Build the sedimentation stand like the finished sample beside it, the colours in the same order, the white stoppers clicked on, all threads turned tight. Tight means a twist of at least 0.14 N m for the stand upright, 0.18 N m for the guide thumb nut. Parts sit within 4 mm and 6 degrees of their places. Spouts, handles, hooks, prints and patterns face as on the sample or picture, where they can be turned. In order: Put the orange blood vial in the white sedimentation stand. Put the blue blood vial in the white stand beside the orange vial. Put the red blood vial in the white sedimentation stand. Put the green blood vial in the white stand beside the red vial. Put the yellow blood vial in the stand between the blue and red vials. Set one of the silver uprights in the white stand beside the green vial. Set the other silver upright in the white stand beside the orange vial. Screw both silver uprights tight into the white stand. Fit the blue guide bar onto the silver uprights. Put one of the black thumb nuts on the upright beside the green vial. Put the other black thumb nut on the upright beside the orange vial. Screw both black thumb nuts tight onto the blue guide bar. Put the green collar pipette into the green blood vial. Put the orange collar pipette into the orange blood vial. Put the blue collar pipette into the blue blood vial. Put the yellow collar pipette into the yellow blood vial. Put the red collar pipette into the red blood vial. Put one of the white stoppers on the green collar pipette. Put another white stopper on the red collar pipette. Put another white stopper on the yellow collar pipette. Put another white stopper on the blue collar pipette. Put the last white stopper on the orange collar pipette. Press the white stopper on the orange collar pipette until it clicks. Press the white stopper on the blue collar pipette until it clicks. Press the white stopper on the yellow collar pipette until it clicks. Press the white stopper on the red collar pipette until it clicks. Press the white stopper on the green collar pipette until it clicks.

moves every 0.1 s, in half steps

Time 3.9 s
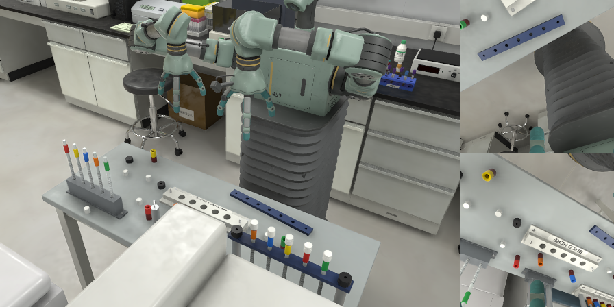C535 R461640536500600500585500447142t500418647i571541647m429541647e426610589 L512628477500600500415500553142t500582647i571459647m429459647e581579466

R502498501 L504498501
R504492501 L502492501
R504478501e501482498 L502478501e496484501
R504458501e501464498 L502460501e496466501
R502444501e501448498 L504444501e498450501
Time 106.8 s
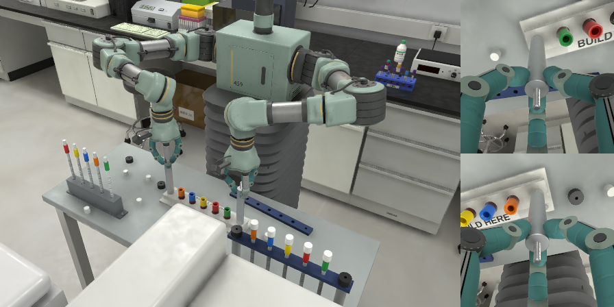C535 R454670487500600500488500599014t500485645i513507645m487508646e408606541 L508670454500600500409500541014t500515645i512491646m487492645e578600450

R501494504500644500500 L501496502500646500500
R501494504500644500500 L501496502500646500500
R501494504500644500500 L501496502500646500500
R501494502500644500500 L501496502500646500500
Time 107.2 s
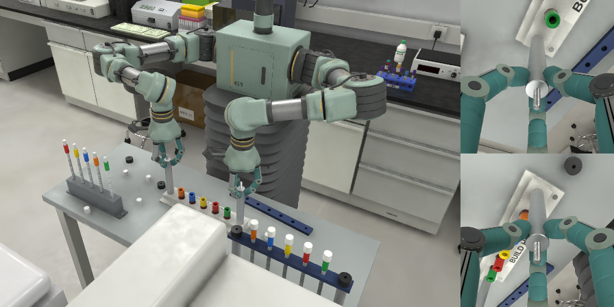C535 R454670487500600500553500585014t500485645i513508645m487508646e408610541 L509670454500600500455500589014t500515645i512491646m487493645e577597451

R501494502500646500500 L501496502500634500500i457528447m544523450
R501494502500646500500 L501496502500614500500
R502494501500644500500 L502496501500594500500i460531449m547520451
R502494501500644500500 L502494501500582500500
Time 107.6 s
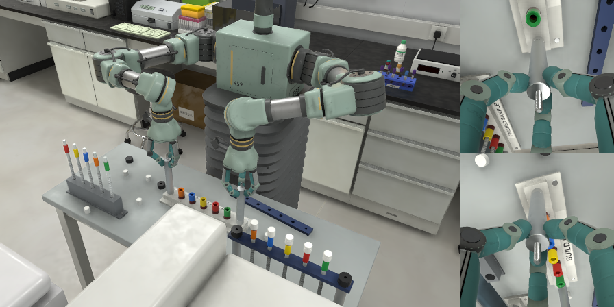C535 R454670487500600500599500514014t500485645i513508645m487509646e408615540 L508670454500600500524500597015t500514645i506488645m482498645e577594451

R502494501500632500500t500535474i459477457m540472456 L504494501500566500500i464533450m550516450
R501494504500614500500t500531479i462480465m536474464 L506494500500544500500
R501494504500594500500t500534475i458480458m538471458 Lt499462469i467535451m552513449
R501494504500582500500t500537471i455480451m539469452 L504494499
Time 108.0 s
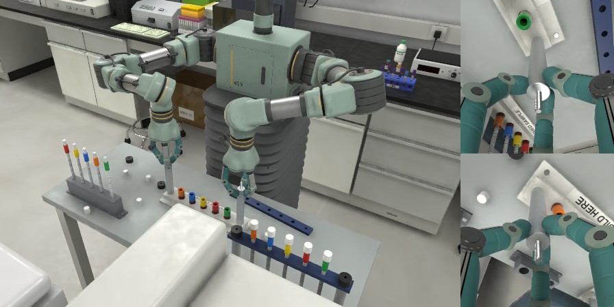C535 R454670487500600499589500455015t500485645i516504646m491511645e408620540 L508670454500600500547500588015t500514645i504486644m482500645e577594452

R502494506500566500500t500539469i452480448m539468449 Lt499462469i468537450m551511449
R504494505500544500500i452481448m538467449 Lt498462469i468538450m552511449
R504494505 Lt498462468i468538449m552510449
Ri450484448m535465450 Lt498462468
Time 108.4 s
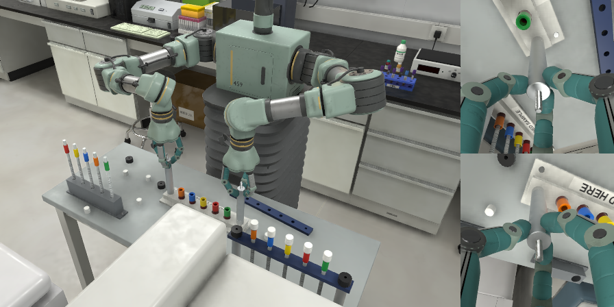C535 R453670487500600499576500435015t500486645i518502645m493512645e408622540 L508670454500600500547500588015t500514645i505487644m482500645e577594452

Lt498462468i468539449m552509449
Lt498462468
Rt501538469i449485448m535464449 Lt498462468i469540448m553509449
L504494499498508501500t497462469m553508449
Rt501538469i449486448m534463449 L504494499498524501500t497462469i469541448
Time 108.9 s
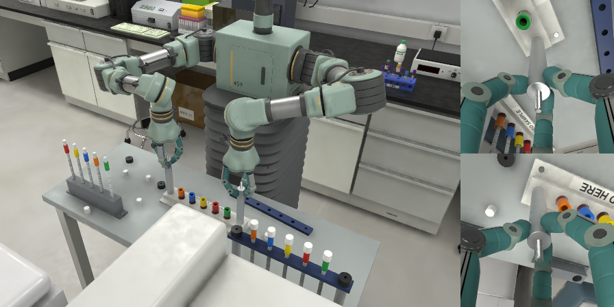C535 R453670487500600499576500435015t500486645i518502645m493512645e408622540 L508670454500600500549500587015t500514645i504486644m482500645e577594452

Rt502538469i449487448 L504494499498530501500t497462468
Rt502538469i448487447 L504494499500524500500t497462468i470542447m553507449
Rt502538469m534462448 Lt497461468
Rt502538469i448488447 Lt496461468
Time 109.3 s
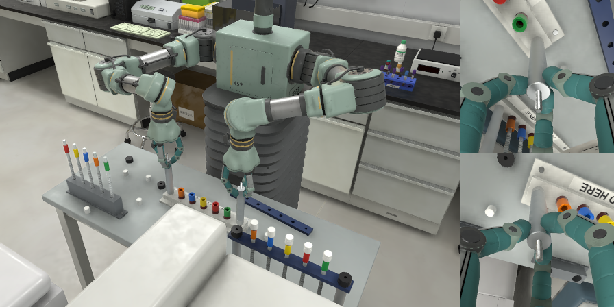C535 R453670487500600499576500435015t500486645i517502645m493511645e408622540 L508670454500600501559499581015t500514645i504486644m482500645e577593452

Rt502538469 L504494499498502501500t496461468i470542448
Rt502538469 Lt496461468
Rt502538469i448489447m534461447 Lt496461468m553507448
Rt503538469 L504494499498506501500t496461468i471542449
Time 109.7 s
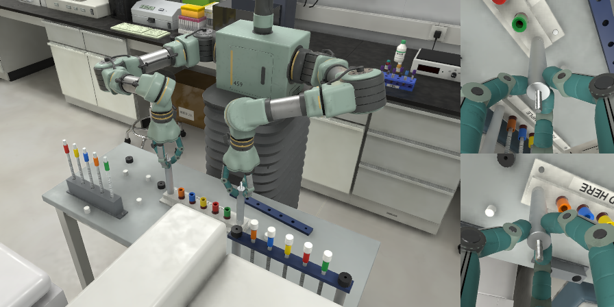C535 R453670487500600499576500435015t500486645i517503645m493511645e408622540 L508670454500600500559500581015t500514645i504486644m483500645e577593452

Rt503538469i447489447m533460447 L502494499498514501500t496461468
Rt503538469i447490447 L502494499498518501500t496461468
Rt503538469 Lt496461468i471542450
Rt503538469i447490446 Lt496462468
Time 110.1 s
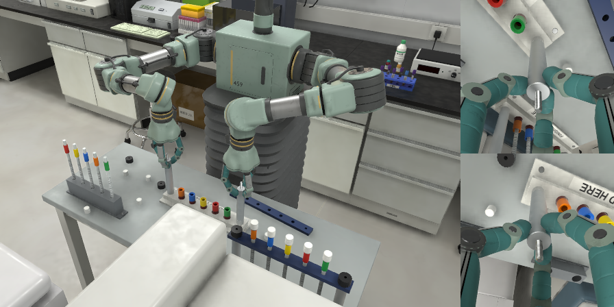C535 R453670487500600499576500435015t500486645i517502645m492511645e408622540 L508670454500600500565500576015t500514645i504486644m482500645e576593452

Rt503538469 Lt496462468
Rt503538469 Lt496462468
Rt503538469 Lt496462468
Rt503538469 Lt496462468
Rt503538469m533460448 Lt496467477i474542458m551505458
Rt504538469i447490445 Lt498486494i493532486m534497483
Rt504538469 Lt498520508i514512504m505487503
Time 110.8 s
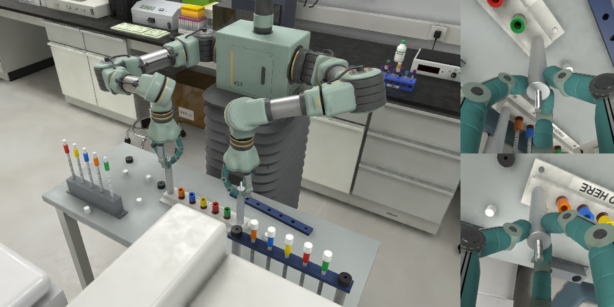C535 R454670487500600499576500435015t500486645i517502645m492511645e408622540 L508670454500600500565500576016t500516646i506487645m483500645e576593452

Rt504538469 Lt500552506i554481506m459468506
Rt504538469 Lt500562500i554475504m452468505
Rt504538469m533460449 Lt500543497i543473500m449473499
Rt504538469 Lt500522494i528482493m471483493
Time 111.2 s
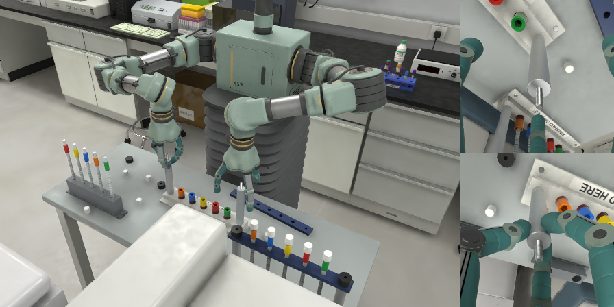C535 R454670487500600499576500435015t500486645i517502645m492511645e408622540 L508670454500600500566500575126t500575649i558466651m438466651e577593452

Rt504538469 Lt500510497
Rt504538469
Rt504538469m532460449 Lt500503499
Rt504538469 Lt500502500
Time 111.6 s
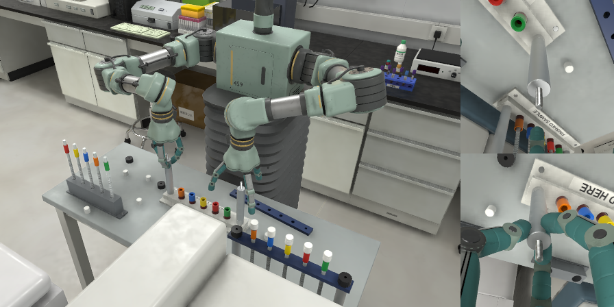C535 R454670487500600499576500435015t500486645i517502645m492511645e408622540 L508670454500600500566500575142t500582647i570459647m429459646e577593452

Rt502524485i457487464m530471467 Lt500489500i494504500m507504500
Rt500502499i495499499m503497499 Lt500487500i490506500m511506500
Rt500499500i501500500m499501500 Li490506500m510506500
Rt500498500i502502500m498501500 Lt500492499i491505500m509506500
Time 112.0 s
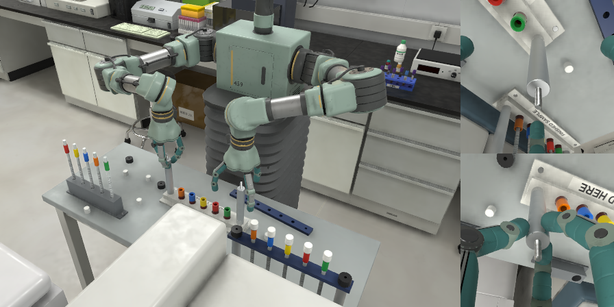C535 R454670487500600499576500435019t500483646i518502646m490513646e408622540 L508670454500600500566500575123t500570647i560465647m440465647e577593452

Rt500498499i503502500m498501499 Lt500494500i491506500m510506500
Rt500495499i504505500m494501499 Lt500495500i490506500m510506500
Rt500494501i502506501m491500500 Lt500494500i491505500m510505500
Rt500496501i501506500m490499500 Lt500493500i490505500m510506500
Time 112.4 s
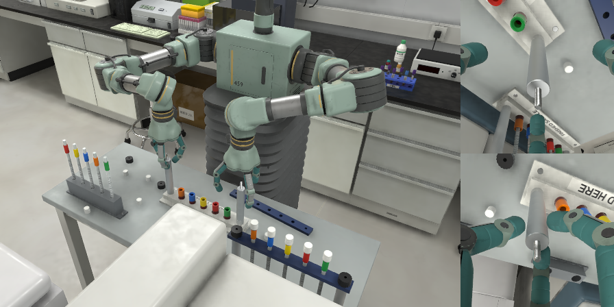C535 R454670487500600500576500435029t500477646i521508646m483514646e408622540 L508670454500600500566500575101t500563647i549471647m451472647e576593452

Rt500498501i500505501m494498501 Lt500492500i490505500m510506500
Lt500492500i490506500m510506499
Ri500502500 Lt500492500i490506496m510506495
Lt500492499i490506491m510506490
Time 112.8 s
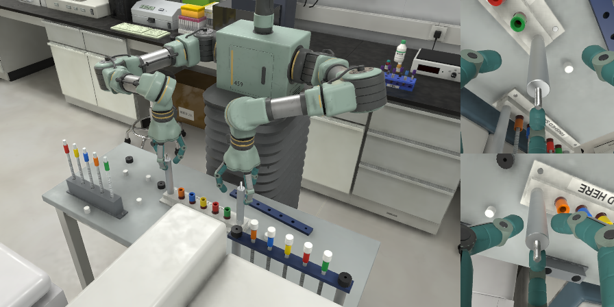C535 R454670487500600500576500435032t500477646i521511647m479512647e408622540 L508670454500600500566500575076t500553647i537478645m464479644e576593452

Lt500492500i490506488m505503494
Lt500489496i496502494m504502494
Lt500488492i497502495m503502495
Lt500488489
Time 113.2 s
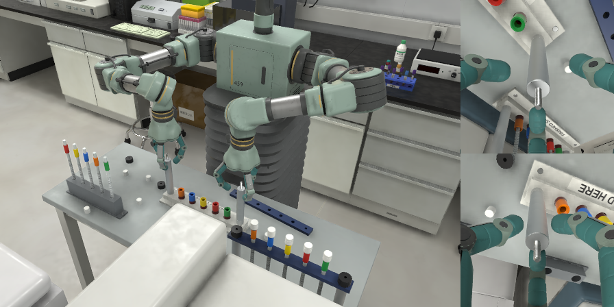C535 R454670487500600500576500435032t500477646i521512646m479512647e408622540 L508670454500600500566500575056t500539641i530483636m470483636e576593452

Lt500495494
Lt500497496
Lt500498498
Lt500497501i494503498m506503498
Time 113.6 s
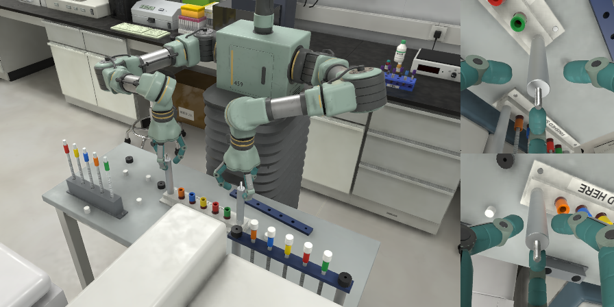C535 R454670487500600500576500435032t500477646i521512646m479512647e408622540 L508670454500600500566500575051t500534635i529483634m471484634e576593452

R501488502 L501494502t500502502i501500500m500499500
R501470502 L501486502t500500499i501500500m500499500
R499440504 L501474502m497498501
R497408511 L501460502
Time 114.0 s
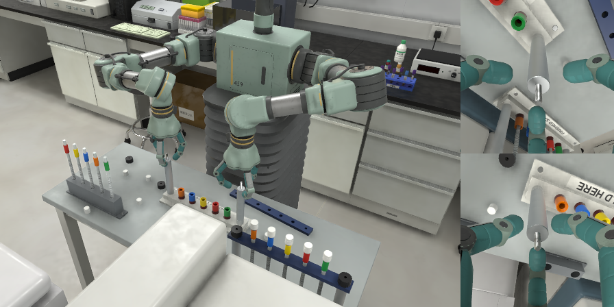C535 R454665487500600500576500435032t500477646i521512646m479512647e408620539 L508668454500600500566500575050t500534635i529484634m472483634e577592452

R488396529 L503450503
R472410562e471450544 L503444503
R459446593 L509454508
R448490613 L518476518
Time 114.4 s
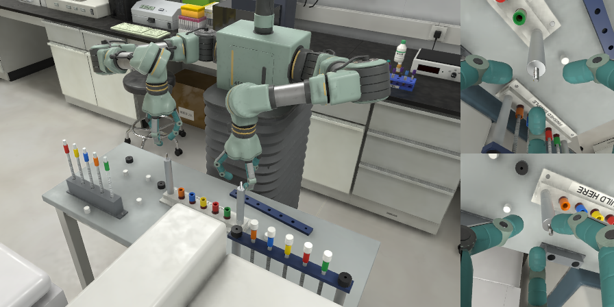C535 R450652496500600499576500435032t500477646i521512646m479512647e404611545 L509661454500600500566500575051t500534635i529484634m471483634e578588453

R445528618502502499500 L528500525
R446556616 L535518527500498500500
R450576608 L537528527
R456590598 L537534527
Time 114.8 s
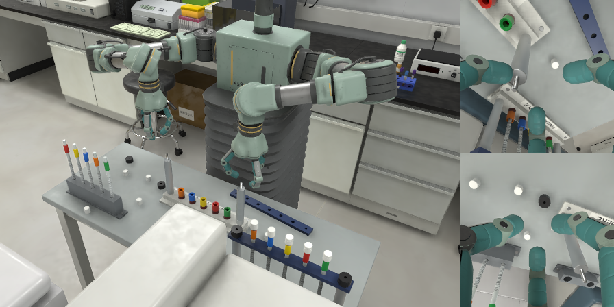C535 R441661514500600500575500434032t500477646i521512646m479512647e395617562 L514663458500600499565501576051t500534635i529484634m471483634e582588454

R462598584 L535536527502498499500
R472602567 L535538525
R479594550 L532540524
R488578531 L531542522500498500500
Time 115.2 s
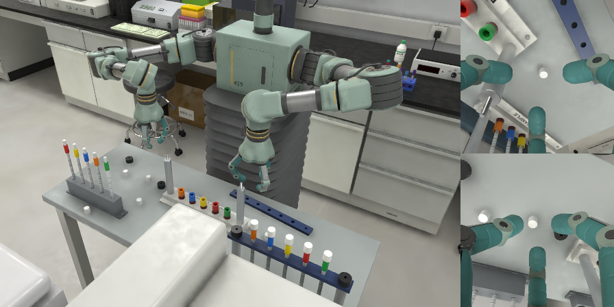C535 R436677524500600500575500434032t500477646i521512646m479512647e391627576 L519670462500600500564500576051t500534635i529484634m471483634e586592453

R495554518 L530542523
R500530508 L530542523
R501512504 L529544521500498500500
L527544519
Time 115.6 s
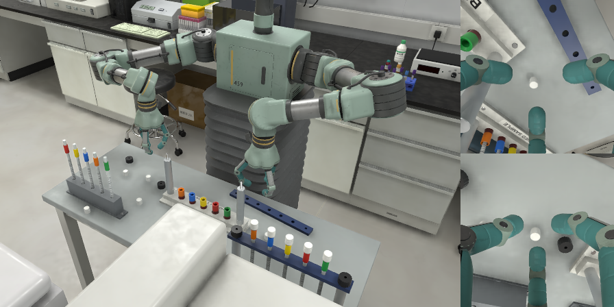C535 R435682525500600500575500434032t500477646i521512646m479512647e391631579 L523677465500600500564500577051t500534635i529484634m471483634e589596452

L527546519
L524546518500498500500
L522548517
L522548517500498500500
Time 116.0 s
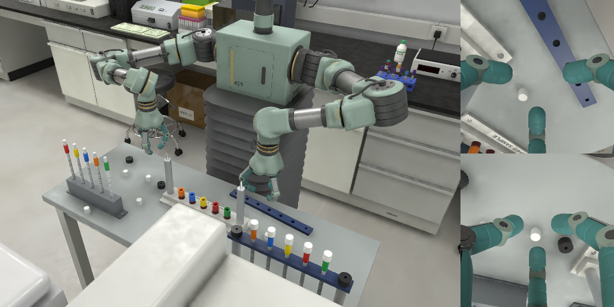C535 R435682525500600500575500434032t500477646i521512646m479512647e391631579 L527684467500600500563500578051t500534635i529484634m471483634e591601452

L521550515500498500500
L518550513e501528496
L516552512500498500500
L514552511
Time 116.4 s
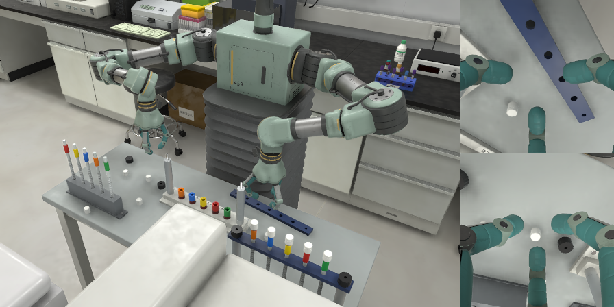C535 R435682525500600500575500434032t500477646i521512646m479512647e391631579 L529693469500600500562500578051t500534635i529484634m471483634e592606451

L511550509
L509546508
L506540507
L503532503
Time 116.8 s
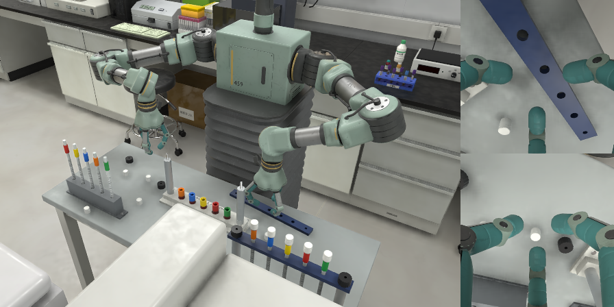C535 R435682525500600500575500434032t500477646i521512646m479512647e391631579 L531700470500600500562500579051t500534635i529484634m471483634e591611450

L503522503
hold
L501504502500498500500
L501500502
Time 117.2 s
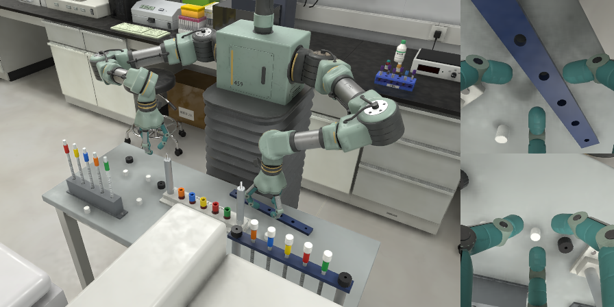C535 R435682525500600500575500434032t500477646i521512646m479512647e391631579 L531702470500600500562500579051t500534635i529484634m471483634e590613450

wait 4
R502500499 L502498501
L504498499
hold
hold
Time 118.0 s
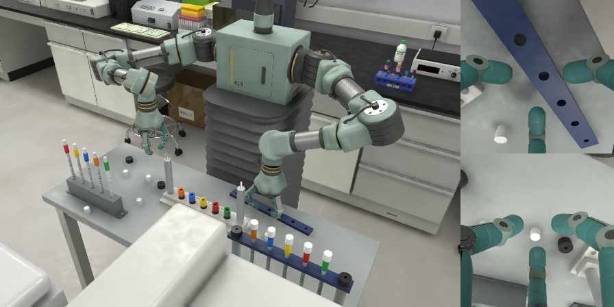C535 R435683525500600500575500434032t500477646i521512646m479512647e391631579 L531703470500600500561500579051t500534635i529484634m471483634e591613450

hold
hold
L501512502
L500526500
L500532500
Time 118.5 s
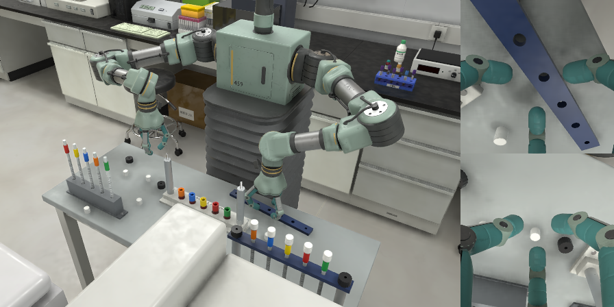C535 R435683525500600500575500434032t500477646i521512646m479512647e391631579 L531704470500600500561500579051t500534635i529484634m471483634e590614450

L502526499
hold
hold
hold
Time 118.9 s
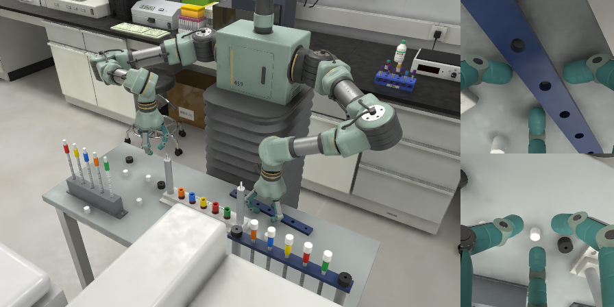C535 R435683525500600500575500434032t500477646i521512646m479512647e391631579 L531707470500600500561500579051t500533634i529484634m471483634e590616450

L501502502i500499501
hold
Li501499501m500501501
Lt500496499i497502499m504503499
Lt500495499i496502499m505503499
hold
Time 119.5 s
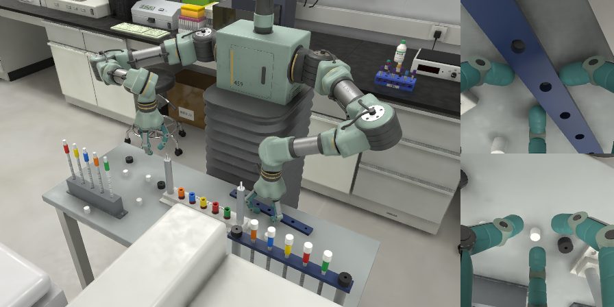C535 R435683525500600500575500434032t500477646i521512646m479512647e391631579 L531707470500600500561500579044t500530633i526485633m474485633e590616450

Lt500498499i495503499m504502499
Li495503500m505503500
Lt500504501
Li501500500m504503500
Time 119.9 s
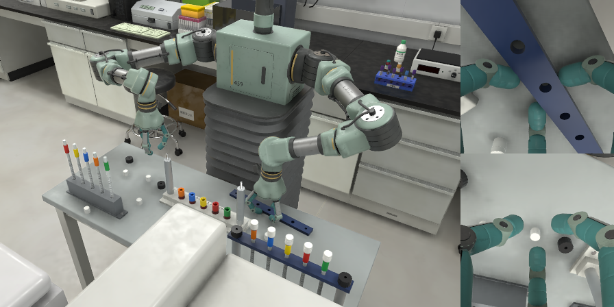C535 R435683525500600500575500434032t500477646i521512646m479512647e391631579 L531708470500600500561500579037t500530633i522488633m478488633e590616450

Li502499500m504503500
Lm505503500
Lt500500499i498501499m501501499
Lt500497499i494503498m503502498
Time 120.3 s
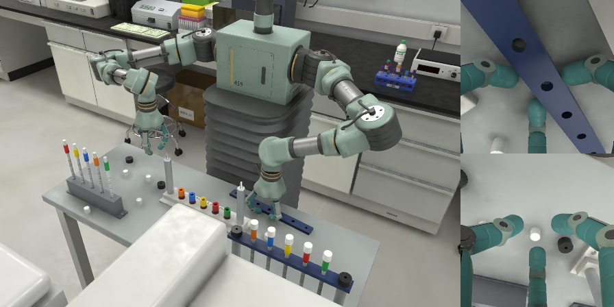C535 R435683525500600500575500434032t500477646i521512646m479512647e391631579 L531708470500600500561500579037t500532633i523487632m482489633e590616450

Lt500496498i493504497m503502497
Lt500496499
L501492502m503503498
L501482502t500496499
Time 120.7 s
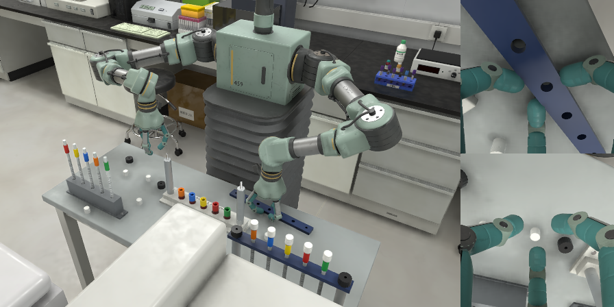C535 R435683525500600500575500434032t500477646i521512646m479512647e391631579 L531707470500600500561500579031t500530633i518489631m483490631e590616450

L501460502
L496436501t500496498i499502500
L488404501500498500500
L477380500500496500500
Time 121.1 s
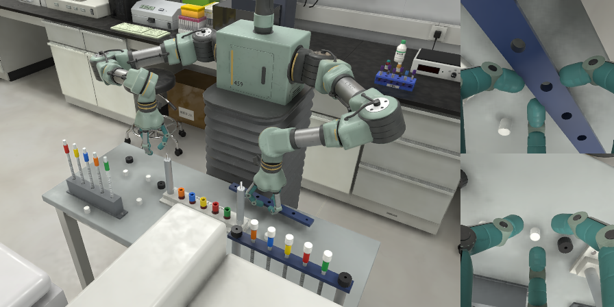C535 R436683525500600500575500434032t500477646i521512646m479512647e391631579 L530698470500600500561500579031t500530632i518489631m484489631e591611450

L459366502500494500500
L444364502500494500500
L426370503500494500500
L413378502500494500500m501504499
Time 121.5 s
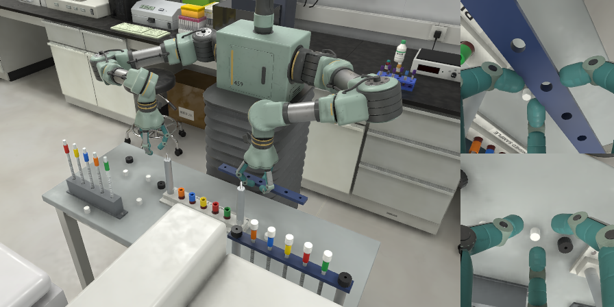C535 R435683525500600500575500434032t500477646i521512646m479512647e391631579 L521677469500600500558500581031t500530632i518489631m484489631e587599451

L399390503500492500500
L388402502500492500500
L378416502500492500500
L369430501
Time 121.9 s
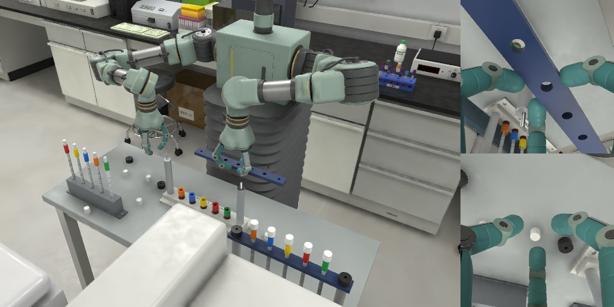C535 R435683525500600500575500434032t500477646i521512646m479512647e391631579 L503662469501600500555500584031t500530632i518489631m483490632e572589453

L363452501500494500500
L365472500501494502500i499503498m501504499
L392498502
L428514502
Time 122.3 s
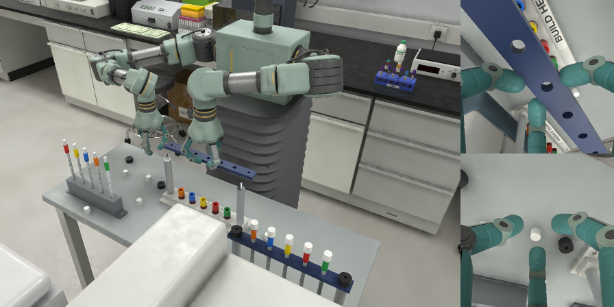C535 R435683525500600500575500434032t500477646i521512646m479512647e391631579 L483659469501600500552499585031t500530632i517489631m483490632e553586456

L465518502
hold
hold
hold
